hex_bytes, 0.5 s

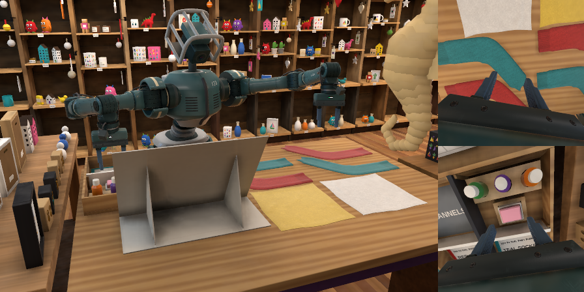R -363 450 1100, 0 100 0, -95 0 -32, 64. L 427 379 1335, -1 99 -17, -100 0 4, 56. Base. Camera 560, 0 33 94, 100 1 0

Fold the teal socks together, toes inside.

77C6B57797FF7FC5AB7CE8008008008008008007E0800800800
